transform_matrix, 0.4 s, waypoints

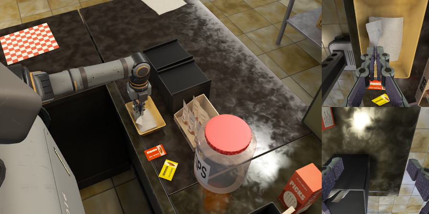R 641 -216 175, 0 0 -100, 0 -100 0, 106. L 379 468 70, -9 0 -100, 100 -2 -9, 2. Camera 202 -228 937, 23 60 -77, 91 -40 -4
right matrix: 1.000 0.000 -0.002 0.641 0.000 -1.000 -0.001 -0.216 -0.002 0.001 -1.000 0.175; gripper: 0.106
left matrix: 0.015 0.996 -0.093 0.379 1.000 -0.015 -0.003 0.468 -0.005 -0.093 -0.996 0.070; gripper: 0.002

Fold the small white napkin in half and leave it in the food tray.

right matrix: 1.000 0.000 -0.002 0.641 0.000 -1.000 0.000 -0.216 -0.002 0.000 -1.000 0.175
left matrix: 0.016 0.996 -0.090 0.403 1.000 -0.016 0.001 0.466 0.000 -0.090 -0.996 0.038; gripper: 0.000
